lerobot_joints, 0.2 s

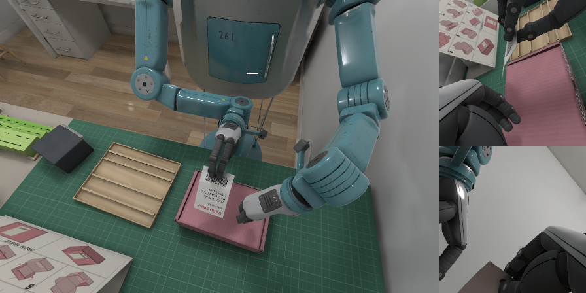R joints 47 7 -89 94 -61 -100 94, 506 -3 201, 91 -15 -38, 36 -15 92, 0, tips 15 41 123, 21 51 125, 4 52 125. L joints 61 17 -43 71 61 -84 -32, 558 108 139, -6 15 -99, -39 91 16, 37, tips 16 -21 124, 21 -73 125, 4 -73 125. Torso joints 377. Base. Camera 688 26 630, -51 -7 -86, -16 99 1
{"right_j1.pos": 47.4, "right_j2.pos": 7.2, "right_j3.pos": -88.8, "right_j4.pos": 94.2, "right_j5.pos": -61.4, "right_j6.pos": -99.6, "right_j7.pos": 93.7, "right_grip.pos": 0, "right_thumb_x.pos": 15.1, "right_thumb_y.pos": 40.5, "right_thumb_z.pos": 123.4, "right_index_x.pos": 20.8, "right_index_y.pos": 50.7, "right_index_z.pos": 124.8, "right_middle_x.pos": 4.1, "right_middle_y.pos": 52.4, "right_middle_z.pos": 124.7, "left_j1.pos": 61.1, "left_j2.pos": 17.2, "left_j3.pos": -43.0, "left_j4.pos": 71.2, "left_j5.pos": 61.2, "left_j6.pos": -84.2, "left_j7.pos": -32.0, "left_grip.pos": 38, "left_thumb_x.pos": 15.5, "left_thumb_y.pos": -21.0, "left_thumb_z.pos": 124.3, "left_index_x.pos": 21.3, "left_index_y.pos": -72.6, "left_index_z.pos": 125.5, "left_middle_x.pos": 4.3, "left_middle_y.pos": -72.5, "left_middle_z.pos": 125.1, "t1.pos": 377.3, "forward.pos": 0.0, "left.pos": 0.0, "turn_left.pos": 0.0}

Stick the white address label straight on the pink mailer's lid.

{"right_j1.pos": 47.2, "right_j2.pos": 5.1, "right_j3.pos": -89.1, "right_j4.pos": 91.9, "right_j5.pos": -62.1, "right_j6.pos": -99.0, "right_j7.pos": 94.3, "right_grip.pos": 0, "right_thumb_x.pos": 16.4, "right_thumb_y.pos": 49.2, "right_thumb_z.pos": 120.6, "right_index_x.pos": 20.1, "right_index_y.pos": 42.5, "right_index_z.pos": 121.3, "right_middle_x.pos": 4.6, "right_middle_y.pos": 48.2, "right_middle_z.pos": 122.9, "left_j1.pos": 61.1, "left_j2.pos": 17.1, "left_j3.pos": -43.0, "left_j4.pos": 71.1, "left_j5.pos": 61.2, "left_j6.pos": -84.1, "left_j7.pos": -32.0, "left_grip.pos": 38, "left_thumb_x.pos": 15.5, "left_thumb_y.pos": -20.9, "left_thumb_z.pos": 124.3, "left_index_x.pos": 21.3, "left_index_y.pos": -73.1, "left_index_z.pos": 125.6, "left_middle_x.pos": 4.3, "left_middle_y.pos": -72.8, "left_middle_z.pos": 125.5, "t1.pos": 377.3, "forward.pos": -0.1, "left.pos": 0.0, "turn_left.pos": 0.0}
